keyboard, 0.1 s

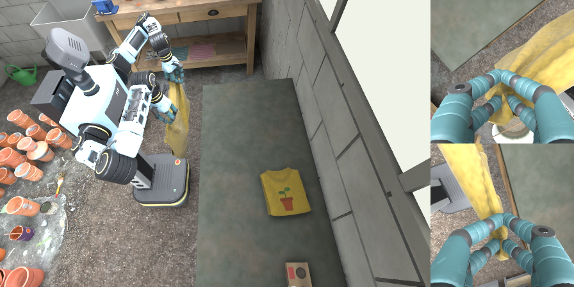R -273 699 542, 12 99 0, 95 -11 -29, 0, tips 18 -4 131, 19 5 133, -19 6 129, -19 -10 131. L -277 742 825, 12 99 0, -59 7 -80, 0, tips 19 3 130, 19 -5 132, -19 -5 130, -19 12 131. Base. Camera 1805, -10 86 50, 99 11 0

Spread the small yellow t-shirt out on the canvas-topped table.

R> d1 f9 L> d1 f8 j1
